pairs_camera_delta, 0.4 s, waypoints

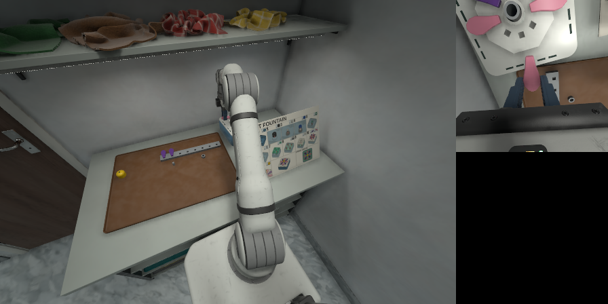R -21 -208 919, -1 68 74, 28 71 -65, 27. Base. Camera 707, 0 -67 -74

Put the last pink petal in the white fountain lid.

position x=+31 y=+3 z=+27 rotation rx=+0.3 ry=-7.0 rz=-8.2 grip=-27 | base forward=+0 left=+0 turn_left=+0.0
